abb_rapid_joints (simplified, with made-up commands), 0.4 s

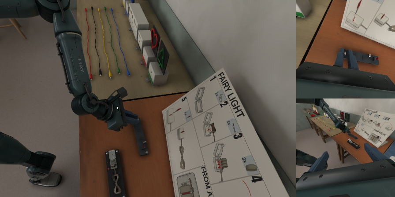R joints 5 39 17 127 -76 82 -52, 373 -196 1070, 28 90 -35, 95 -22 21, 110. L joints 85 42 -122 98 25 -64 -67, 573 282 844, 68 30 -67, 40 -92 0, 13. Torso joints 408. Base. Camera 606 -29 1390, 0 61 -79, 98 15 12
T_ROB_R: MoveAbsJ [4.8,39.3,16.8,126.8,-75.7,81.5,-52.0], v10, fine, tool0;
T_ROB_R: g_MoveTo 110.0;
T_ROB_L: MoveAbsJ [85.5,42.0,-121.9,98.0,25.2,-63.9,-67.0], v10, fine, tool0;
T_ROB_L: g_MoveTo 13.4;
Set_torso [407.6];
Set_base [0.0,0.0,0.0];

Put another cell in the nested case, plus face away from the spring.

T_ROB_L: MoveAbsJ [84.4,41.1,-121.7,95.2,24.9,-62.2,-67.2], v30, fine, tool0;
